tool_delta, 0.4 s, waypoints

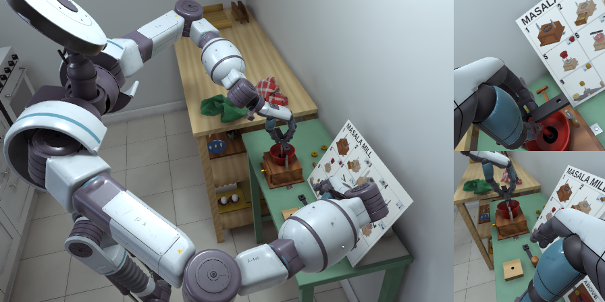R 177 919 826, -53 82 20, 36 0 93, 119, tips 21 -14 152, 30 130 154, 6 130 154. L 113 925 1188, 8 100 2, -98 8 -16, 16, tips 21 -40 153, 33 -76 154, 8 -76 154. Base. Camera 1111, -7 63 77, 99 11 0

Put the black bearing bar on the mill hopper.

R500500500t500500500i500500500m500500500 L500502521500500500486t502476492i499512496m499512495 B500500500
